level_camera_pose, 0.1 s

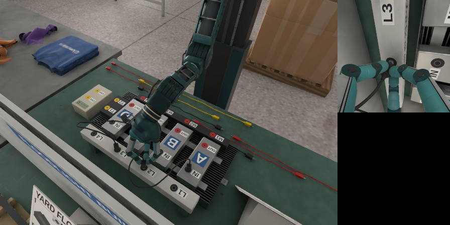R -60 614 350, -4 94 -35, 91 18 38, 4, tips 0 -20 151, 0 0 148, -9 5 151. Base. Camera 769, 2 74 67, 100 -3 0
R485654338496594465591518538004t500500500i500500500m500500500 B500500500

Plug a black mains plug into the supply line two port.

R485655337496594466591518539007t500520489i484491487m523485482
